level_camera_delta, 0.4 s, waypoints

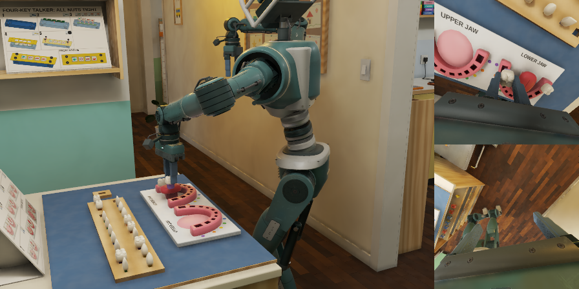R 65 206 2034, 0 100 0, 36 0 93, 110. L -158 472 1364, 0 100 1, -57 -1 82, 25. Base. Camera 1371, -1 26 97, 100 2 0

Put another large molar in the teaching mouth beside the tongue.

R500500500 L510524502500508500494 B500500500
